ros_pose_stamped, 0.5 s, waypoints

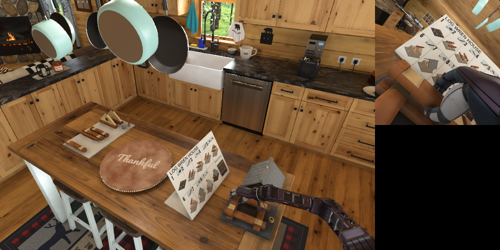R 373 -573 994, 33 -21 -92, 80 -45 39, 31, tips 14 17 104, 20 61 105, 5 61 105, -8 35 47, -18 35 43. Base. Camera 648 218 2043, -3 -82 -58, -100 4 -1
pose: {position: {x: 0.3726, y: -0.5730, z: 0.9937}, orientation: {x: 0.846, y: 0.494, z: 0.090, w: 0.178}}
gripper: {position: 0.0308}
thumb: {thumb_x: 0.0140, thumb_y: 0.0174, thumb_z: 0.1043}
index: {index_x: 0.0202, index_y: 0.0611, index_z: 0.1052}
middle: {middle_x: 0.0053, middle_y: 0.0605, middle_z: 0.1054}
ring: {ring_x: -0.0081, ring_y: 0.0352, ring_z: 0.0468}
little: {little_x: -0.0185, little_y: 0.0354, little_z: 0.0425}
base: {forward: 0.0000, left: 0.0000, turn_left: 0.000}

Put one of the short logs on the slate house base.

pose: {position: {x: 0.3731, y: -0.5729, z: 0.9775}, orientation: {x: 0.842, y: 0.500, z: 0.088, w: 0.182}}
gripper: {position: 0.0159}
thumb: {thumb_x: 0.0130, thumb_y: 0.0294, thumb_z: 0.1023}
index: {index_x: 0.0197, index_y: 0.0556, index_z: 0.1043}
middle: {middle_x: 0.0051, middle_y: 0.0546, middle_z: 0.1037}
ring: {ring_x: -0.0086, ring_y: 0.0358, ring_z: 0.0467}
little: {little_x: -0.0182, little_y: 0.0354, little_z: 0.0424}
base: {forward: -0.0001, left: -0.0002, turn_left: 0.000}
